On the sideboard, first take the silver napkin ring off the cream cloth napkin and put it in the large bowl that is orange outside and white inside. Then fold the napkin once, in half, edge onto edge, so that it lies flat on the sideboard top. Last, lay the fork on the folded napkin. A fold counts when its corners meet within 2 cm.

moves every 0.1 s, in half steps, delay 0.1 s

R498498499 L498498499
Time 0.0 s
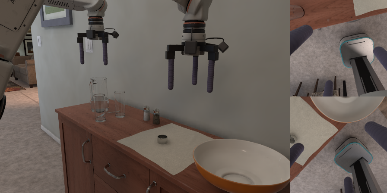C513 R539539433500600500566500424116e458449381 L450528520500600500566500425116e352455506

R496502505
R494510516500500500494
R488524535
R484538555500500500491
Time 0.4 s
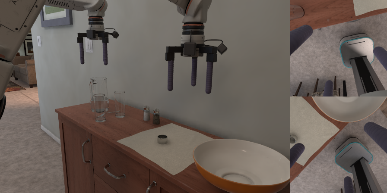C513 R538541437500600500565500424110e459450384 L450528520500600500566500425116e353455506

R481550571
R479556580501500498495
R478558581501500498500
R478556581501500498495
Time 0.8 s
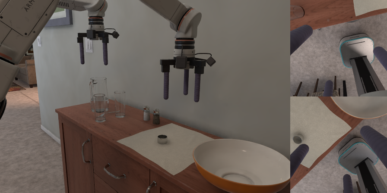C513 R534552452500600500565500424100e461454393 L450529520500600500566500424116e353455506

R478558581
R476558583502500501495
R478558581
R479558582501500498495
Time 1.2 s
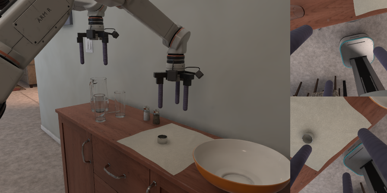C513 R529567473499600499565500424090e464466410 L450528520500600500566500425116e353455506

R479558580
R479560580501500498495
R480566575
R482574567
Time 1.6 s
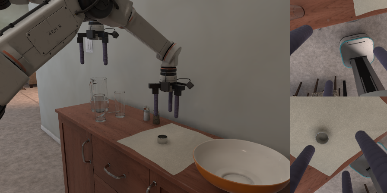C513 R525582491500600499565499424080e465479423 L450528520500600500566500425116e352455506

R487578552
R493580533
R497566516
R499544504
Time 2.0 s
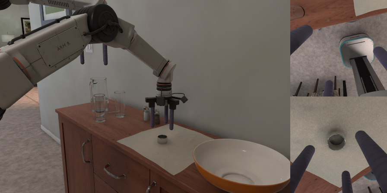C513 R522599500500600499565499424080e467493430 L450529520500600500566500424116e352455505

R500520497
hold
hold
R500498497
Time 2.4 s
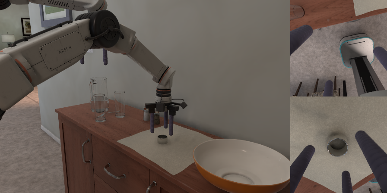C513 R522602500500600500565500424080e467494431 L450528520500600500566500425116e352455505

hold
hold
hold
R498496493
hold
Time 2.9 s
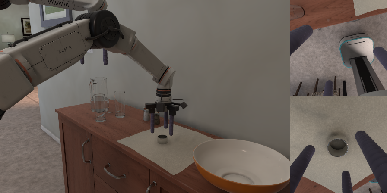C513 R523602500500600500565500424080e467494431 L450528520500600500566500425116e352455506

hold
hold
R500508500500500500495
R499522502500500500488
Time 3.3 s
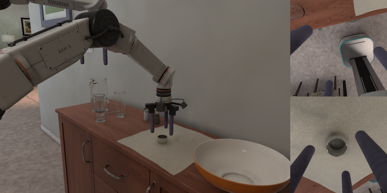C513 R523602500500600500565500424080e467494431 L450528520500600500566500424116e352455506

R497536503
R497544503
R498538499
R500526497
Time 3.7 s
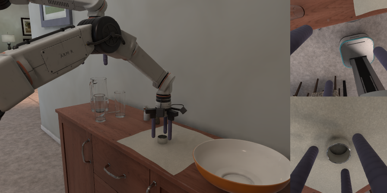C513 R522611501500600499565500424068e468500433 L450528520500600500566500424116e352455506

R500510497
hold
hold
R500498497500500500481
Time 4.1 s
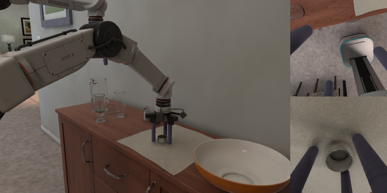C513 R522613501500600500565500424068e469501433 L450528520500600500566500424116e352455505

hold
hold
hold
R498498496502500501488
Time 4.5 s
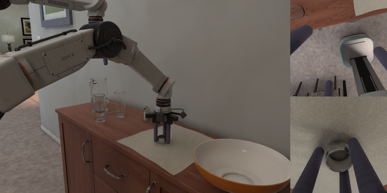C513 R522613501500600499565499424049e469502433 L450528520500600500566500425116e352455506

hold
hold
R498496499
hold
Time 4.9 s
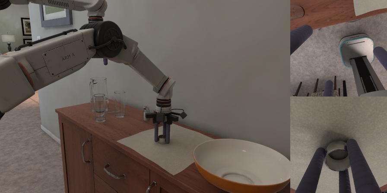C513 R522613501500600500565500424044e469501432 L450528520500600500566500424116e352455506

R498498499501500498490
R498496499
R498486496
R498472496
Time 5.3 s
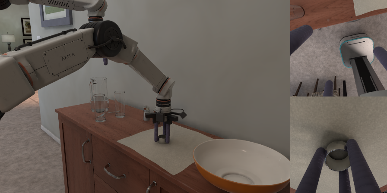C513 R522613501500600500565500424044e469501433 L450528520500600500566500424116e352455506

R501448496
R504428493
R511418478
R523418461
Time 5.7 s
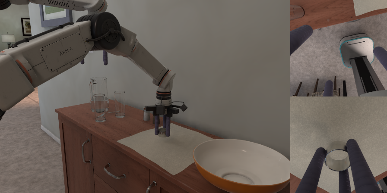C513 R523600500500600501565500424044e467491429 L450528520500600500566500424116e352455505

R529426454499500502500
R529442454
R521460463
R512476476
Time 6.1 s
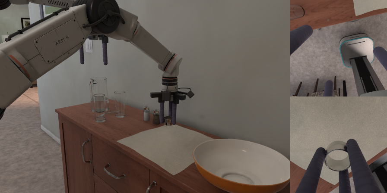C513 R529586491500600500565500424044e469482422 L450528520500600500566500425116e352455506

R505488488
hold
hold
hold
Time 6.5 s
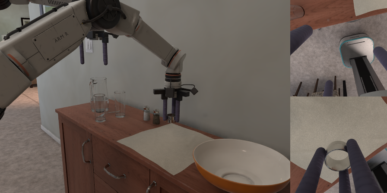C513 R531584489500600500565500424044e469482421 L450528520500600500566500425116e352455506

hold
R505498485
R512498474
R525496453
